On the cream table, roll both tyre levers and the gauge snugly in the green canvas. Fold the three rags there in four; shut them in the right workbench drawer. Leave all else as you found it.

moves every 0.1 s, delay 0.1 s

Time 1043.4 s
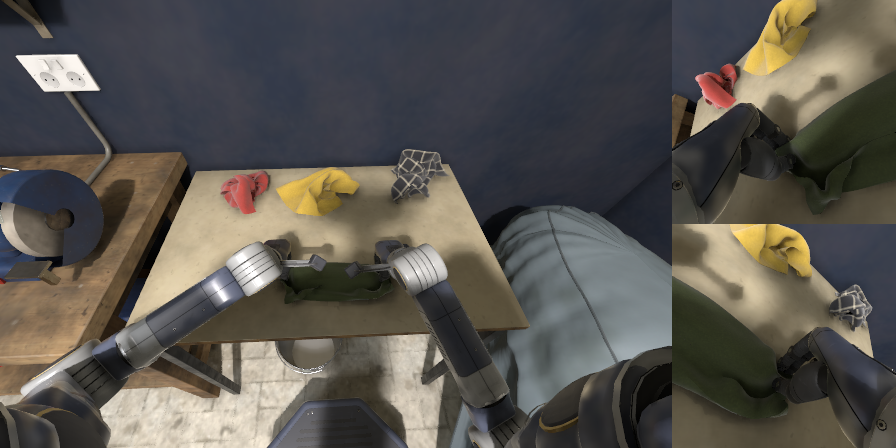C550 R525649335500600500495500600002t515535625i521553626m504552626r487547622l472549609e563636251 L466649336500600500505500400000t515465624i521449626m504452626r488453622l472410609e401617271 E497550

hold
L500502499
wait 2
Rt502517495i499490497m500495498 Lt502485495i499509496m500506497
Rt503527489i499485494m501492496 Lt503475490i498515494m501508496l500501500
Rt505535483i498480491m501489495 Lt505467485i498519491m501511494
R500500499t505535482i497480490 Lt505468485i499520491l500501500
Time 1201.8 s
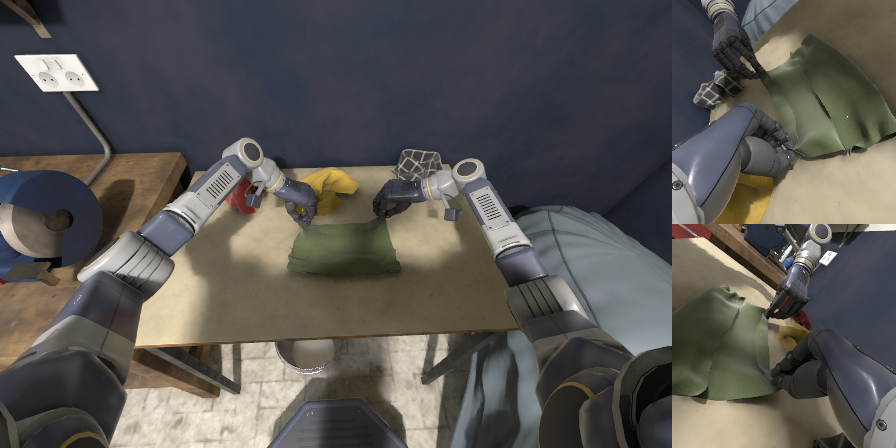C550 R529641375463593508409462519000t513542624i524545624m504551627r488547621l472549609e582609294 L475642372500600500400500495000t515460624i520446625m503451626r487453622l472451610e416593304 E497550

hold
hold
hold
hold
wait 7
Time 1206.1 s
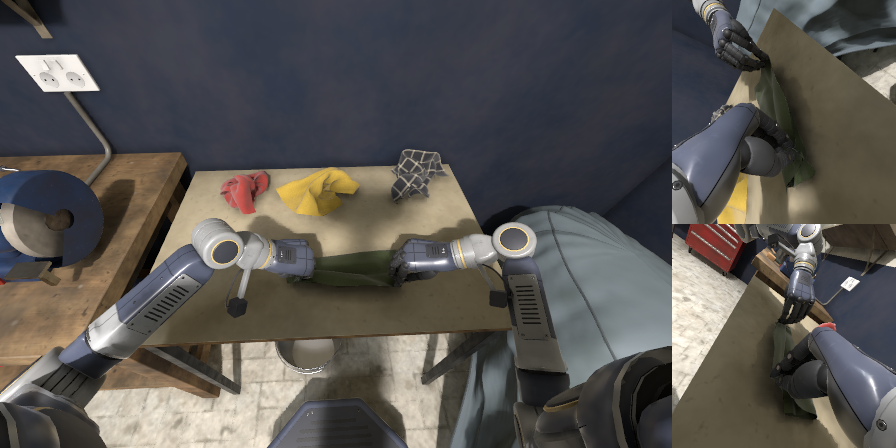C550 R532641324463593505408462513000t513542624i524545624m504551627r488547621l472549609e576632251 L476644330499594533400500495000t515460624i520446625m503451626r487453622l472451610e395615266 E497550

R500510494500499499500 L500506494
R500510494500499500500 L500506494502500500500
R501510493500499500500 L500506494503500500500
R500509493 L500506494503500500500
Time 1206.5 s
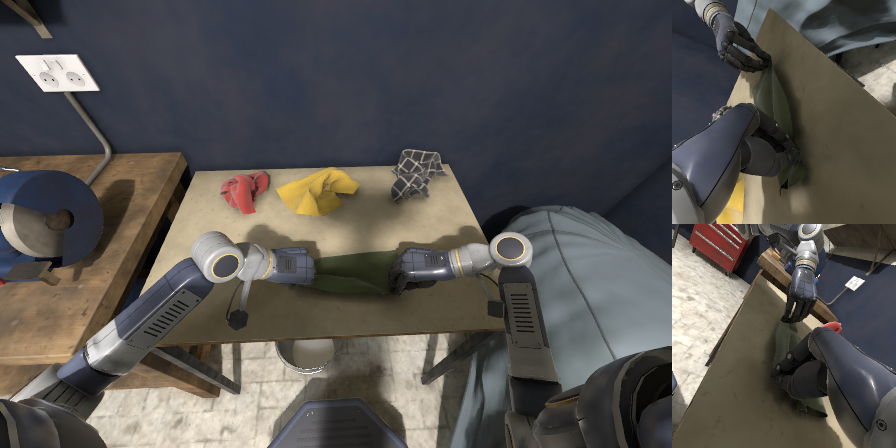C550 R532645321463593505408462512000t513542624i524545624m504551627r488547621l472549609e572633248 L476646328499593536400500495000t515460624i520446625m503451626r487453622l472451610e396617261 E497550

R500505496
hold
L500501499
hold
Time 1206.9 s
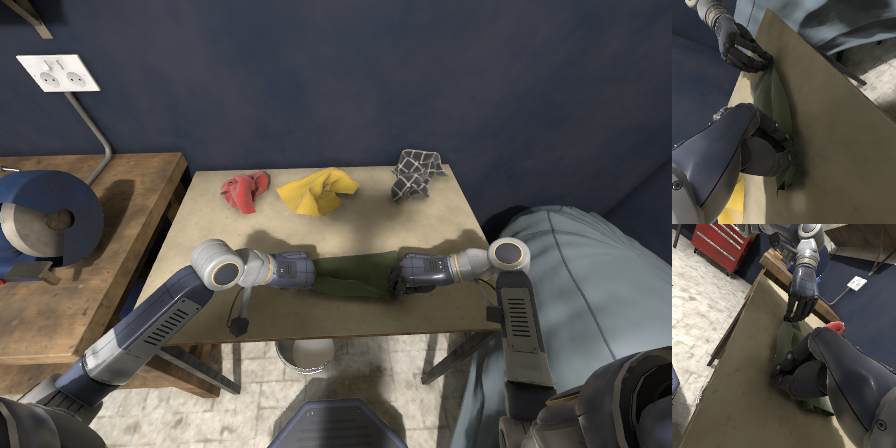C550 R532647321463593505408463512000t513542624i524545624m504551627r488547621l472549609e571634248 L476647328499593537400500495000t515460624i520446625m503451626r487453622l472451610e396618260 E497550

hold
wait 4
R501500497
R501501495
R501501494
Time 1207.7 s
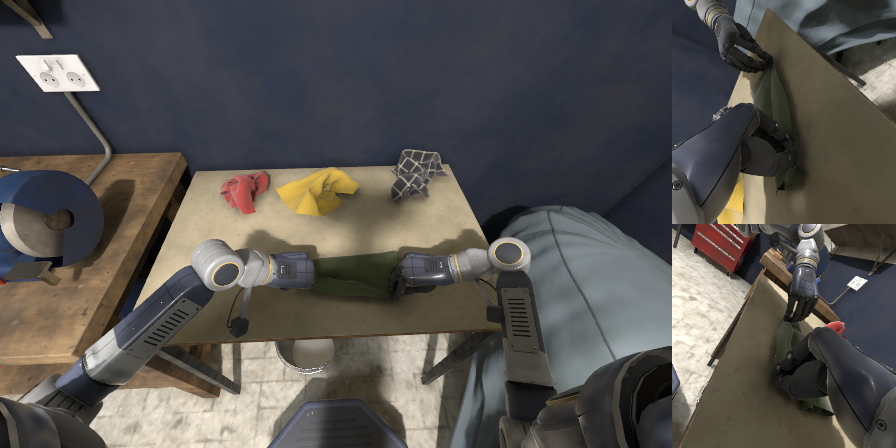C550 R533647320463593505408463512000t513542624i524545624m504551627r488547621l472549609e570634247 L476647327499593537400500495000t515460624i520446625m503451626r487453622l472451610e396618260 E497550

R501500494
R501500494
R501500495
R500500496
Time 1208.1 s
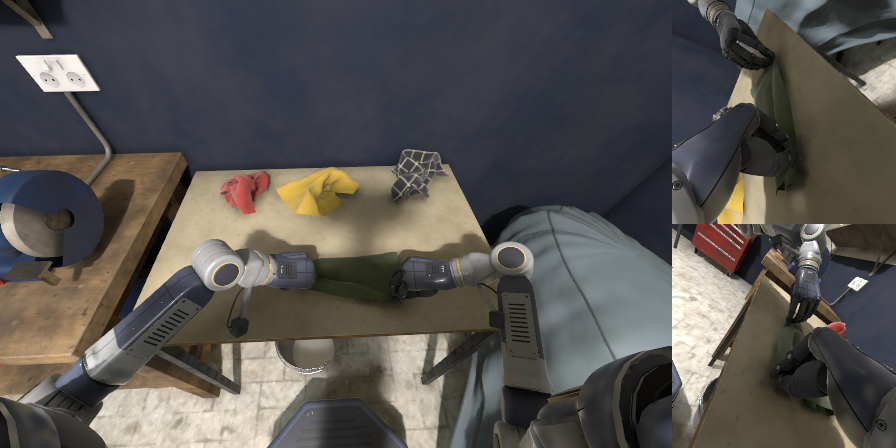C550 R533647318463593505408463512000t513542624i524545624m504551627r488547621l472549609e567635246 L476647327499593537400500495000t515460624i520446625m503451626r487453622l472451610e396618260 E497550

R500500498
hold
hold
hold
hold
